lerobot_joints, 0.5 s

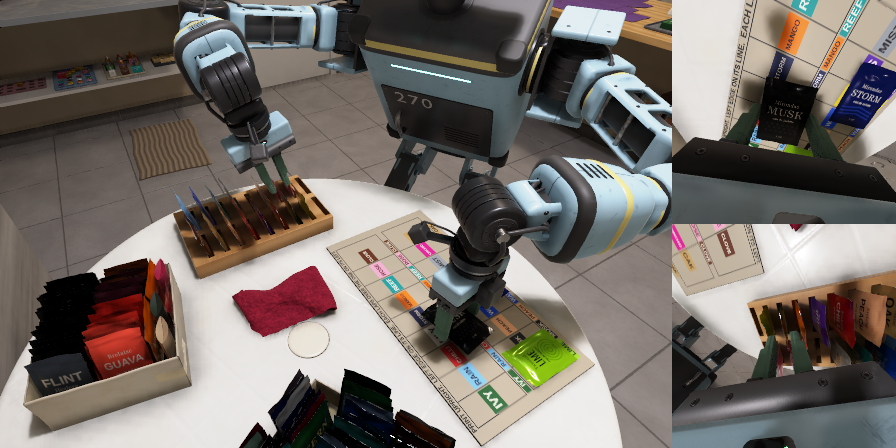R joints 137 35 -96 93 114 -91 -4, 516 -150 123, -23 12 -97, 84 -47 -26, 19. L joints 121 41 -85 93 84 -92 -58, 573 231 42, 1 3 -100, -94 34 0, 63. Torso joints 255. Base. Camera 991 267 570, -64 -39 -66, -52 85 0
{"right_j1.pos": 137.1, "right_j2.pos": 35.1, "right_j3.pos": -96.4, "right_j4.pos": 93.1, "right_j5.pos": 114.0, "right_j6.pos": -90.5, "right_j7.pos": -3.6, "right_grip.pos": 18, "left_j1.pos": 120.5, "left_j2.pos": 41.4, "left_j3.pos": -85.4, "left_j4.pos": 93.5, "left_j5.pos": 84.5, "left_j6.pos": -91.9, "left_j7.pos": -58.1, "left_grip.pos": 58, "t1.pos": 254.8, "forward.pos": 0.0, "left.pos": 0.0, "turn_left.pos": 0.0}

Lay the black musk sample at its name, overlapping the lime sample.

{"right_j1.pos": 137.3, "right_j2.pos": 35.1, "right_j3.pos": -96.4, "right_j4.pos": 93.2, "right_j5.pos": 114.1, "right_j6.pos": -90.7, "right_j7.pos": -3.5, "right_grip.pos": 18, "left_j1.pos": 120.6, "left_j2.pos": 49.1, "left_j3.pos": -85.3, "left_j4.pos": 101.1, "left_j5.pos": 82.1, "left_j6.pos": -93.5, "left_j7.pos": -16.6, "left_grip.pos": 55, "t1.pos": 253.6, "forward.pos": 0.2, "left.pos": 0.1, "turn_left.pos": 0.0}
